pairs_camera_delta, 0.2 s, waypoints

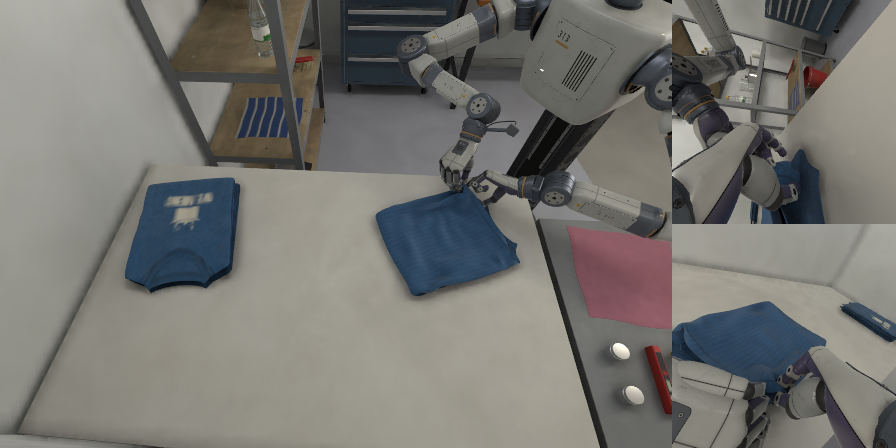R 363 -109 987, 18 74 65, -79 51 -35, 1, tips 17 36 125, 22 52 126, 8 51 126, -13 47 122, -28 49 109. L 410 -82 1010, -64 51 58, 40 86 -31, 25, tips 15 -19 124, 15 -75 125, 6 -43 74, -10 -40 66, -22 -39 59. Base. Camera 1641, -2 -54 -84

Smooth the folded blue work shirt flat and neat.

R: position x=+0 y=+0 z=+0 grip=-1 thumb thumb_x=+3 thumb_y=+42 thumb_z=-23 index index_x=-4 index_y=-25 index_z=-12 middle middle_x=-3 middle_y=-13 middle_z=-7 ring ring_x=+0 ring_y=+0 ring_z=+0 little little_x=+0 little_y=+0 little_z=+0 | L: position x=-2 y=+2 z=-1 grip=-6 thumb thumb_x=+0 thumb_y=-4 thumb_z=+0 index index_x=+0 index_y=+4 index_z=+0 middle middle_x=+0 middle_y=+0 middle_z=+1 ring ring_x=+0 ring_y=+0 ring_z=+0 little little_x=+0 little_y=+1 little_z=+1
